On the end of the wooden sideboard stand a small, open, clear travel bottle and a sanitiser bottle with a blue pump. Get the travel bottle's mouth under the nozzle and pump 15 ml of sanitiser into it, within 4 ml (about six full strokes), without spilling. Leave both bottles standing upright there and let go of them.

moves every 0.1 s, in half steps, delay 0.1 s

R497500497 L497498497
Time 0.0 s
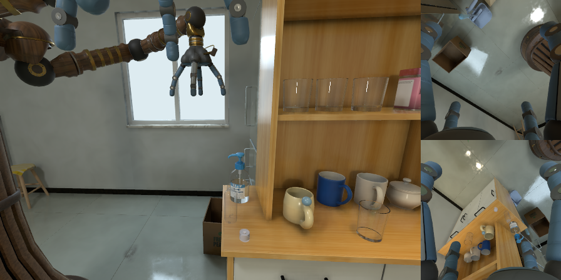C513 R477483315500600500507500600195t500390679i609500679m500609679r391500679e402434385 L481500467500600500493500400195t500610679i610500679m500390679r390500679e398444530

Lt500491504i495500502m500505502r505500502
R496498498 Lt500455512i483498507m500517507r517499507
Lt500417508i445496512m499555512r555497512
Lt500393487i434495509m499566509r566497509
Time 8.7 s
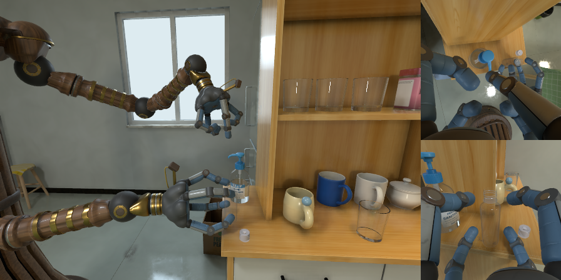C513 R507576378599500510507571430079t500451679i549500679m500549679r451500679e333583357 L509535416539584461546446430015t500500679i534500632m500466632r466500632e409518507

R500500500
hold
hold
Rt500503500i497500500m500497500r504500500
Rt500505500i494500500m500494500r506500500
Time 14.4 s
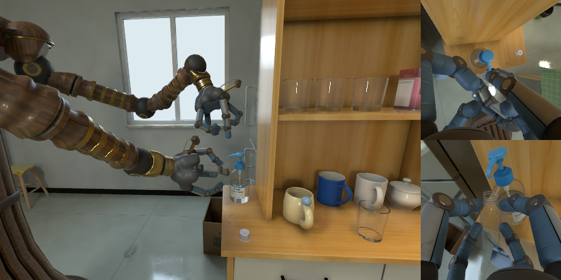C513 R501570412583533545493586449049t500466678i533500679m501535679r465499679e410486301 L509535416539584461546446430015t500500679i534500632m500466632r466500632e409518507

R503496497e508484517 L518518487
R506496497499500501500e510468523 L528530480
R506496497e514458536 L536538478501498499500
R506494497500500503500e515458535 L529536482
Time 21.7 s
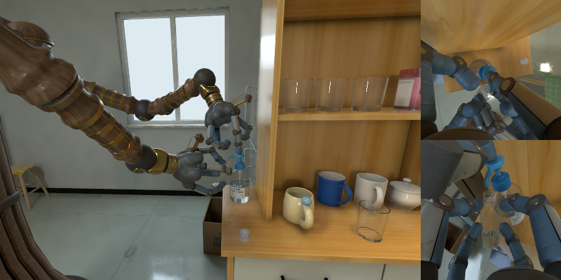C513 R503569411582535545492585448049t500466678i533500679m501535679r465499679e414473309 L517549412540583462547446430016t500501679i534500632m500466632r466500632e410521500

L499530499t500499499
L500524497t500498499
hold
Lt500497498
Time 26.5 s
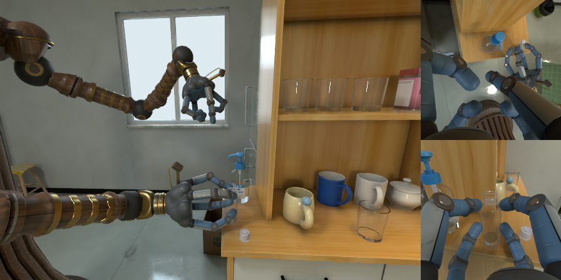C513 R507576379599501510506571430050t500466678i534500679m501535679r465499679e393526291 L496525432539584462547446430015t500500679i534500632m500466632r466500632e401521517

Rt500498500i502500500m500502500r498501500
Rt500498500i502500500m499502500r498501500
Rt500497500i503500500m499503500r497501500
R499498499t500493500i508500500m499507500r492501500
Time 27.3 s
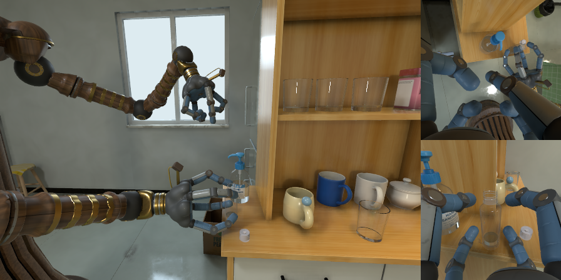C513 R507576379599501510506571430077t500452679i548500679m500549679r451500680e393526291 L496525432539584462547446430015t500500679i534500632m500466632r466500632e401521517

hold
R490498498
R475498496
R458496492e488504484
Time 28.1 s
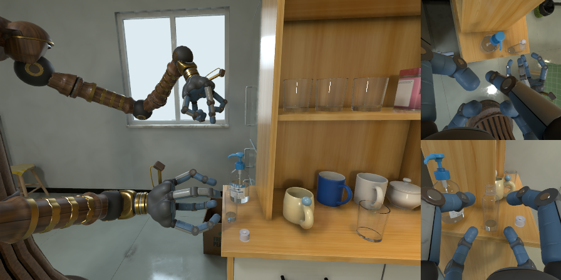C513 R491574377599501510506571430079t500451679i549500679m500549679r451500679e387526283 L496525432539584462547446430015t500500679i534500632m500466632r466500632e401521517

R424474491e477498469
R432476491e481500474
R448482493e487500482
R468488497
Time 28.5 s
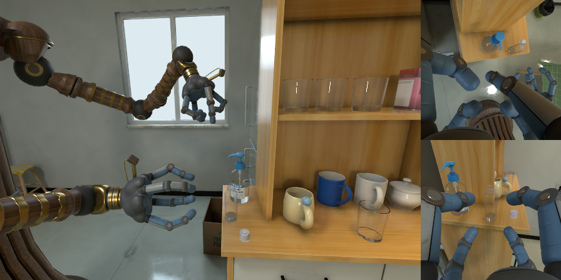C513 R476569376599501510506571430079t500451679i549500679m500549679r451500679e382525276 L496525432539584462547446430015t500500679i534500632m500466632r466500632e401521517

R486494499
hold
hold
hold
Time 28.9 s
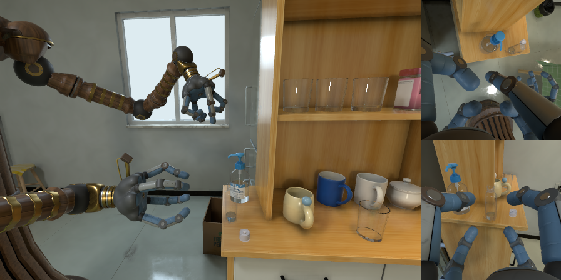C513 R475569376599501510506571430079t500451679i549500679m500549679r451500679e382526276 L496525432539584462547446430015t500500679i534500632m500466632r466500632e401521517

hold
hold
hold
hold
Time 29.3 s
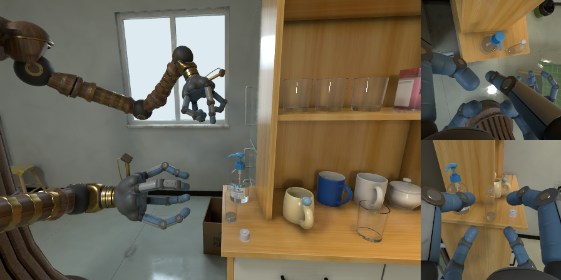C513 R475569376599501510506571430079t500451679i549500679m500549679r451500679e382526276 L496525432539584462547446430015t500500679i534500632m500466632r466500632e401521517

hold
hold
hold
hold
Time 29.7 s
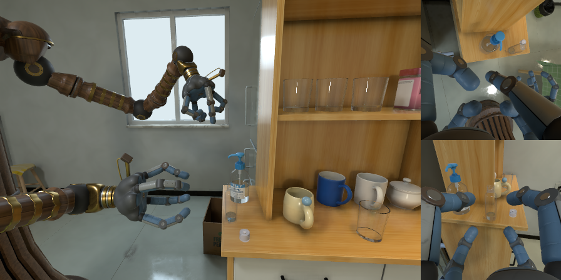C513 R475569376599501510506571430079t500451679i549500679m500549679r451500679e382526276 L496525432539584462547446430015t500500679i534500632m500466632r466500632e401521517

hold
hold
hold
hold
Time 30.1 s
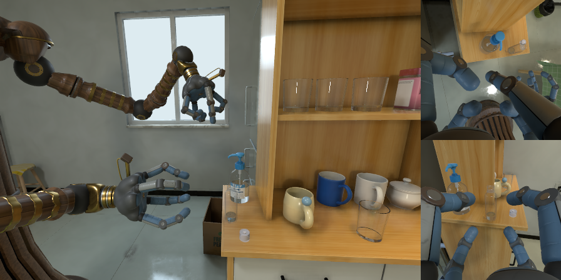C513 R475569376599501510506571430079t500451679i549500679m500549679r451500679e382526276 L496525432539584462547446430015t500500679i534500632m500466632r466500632e401521517

hold
hold
hold
hold
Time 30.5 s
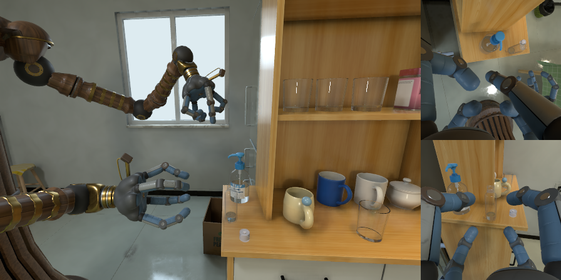C513 R475569376599501510506571430079t500451679i549500679m500549679r451500679e382526276 L496525432539584462547446430015t500500679i534500632m500466632r466500632e401521517

done
